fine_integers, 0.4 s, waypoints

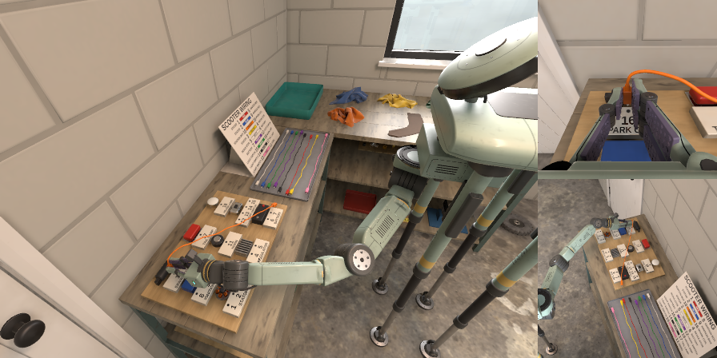R 906 503 88, 94 -1 -33, -1 -100 -1, 12. Base. Camera 439 808 812, 28 -71 -64, -94 -33 -5
90596,50277,8836,-25628,223,-18112,1223,0,0,0

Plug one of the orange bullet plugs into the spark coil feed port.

90660,50030,7289,-25686,147,-18154,720,-17,6,0
